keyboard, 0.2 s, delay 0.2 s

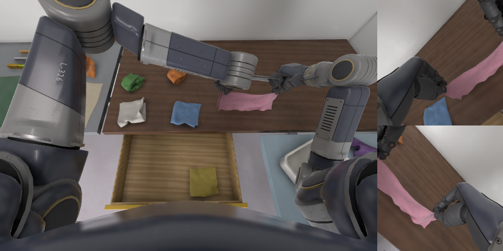R 325 450 377, 0 100 5, -23 -5 97, 0, tips 13 38 124, 22 48 125, 7 50 125, -12 47 122, -27 49 110. L 141 449 376, -1 100 5, -17 5 -98, 0, tips 14 -38 125, 21 -49 125, 4 -47 125, -13 -47 122, -28 -49 109. Base. Head 0 63. Camera 1413, 0 89 45, 100 0 0

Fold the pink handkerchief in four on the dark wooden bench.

R> f2 s10 k1 L> f2 s10 k1
